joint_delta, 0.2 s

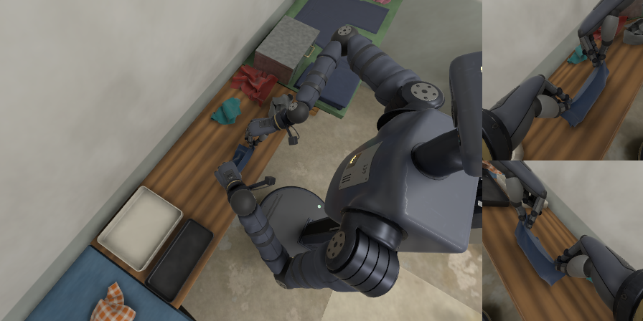R joints 79 42 -107 130 20 -54 85, 431 -28 111, 8 21 -97, 86 49 18, 0, tips 18 42 126, 25 52 126, 5 45 124, -12 47 121, -28 49 110. L joints 1 14 -8 132 32 -84 -4, 431 118 110, 8 -21 -98, -85 50 -18, 0, tips 19 -43 125, 28 -50 126, 5 -39 121, -10 -43 56, -22 -41 51. Torso joints 715. Base. Camera 311 347 876, 14 -35 -92, -85 -52 7

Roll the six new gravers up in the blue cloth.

R500501500500500500499500t499526489i494484493m500496498r500500500l500500500 L500500500500500500500500t499478490i492513494m500502498r500500500l500500500 B500500500
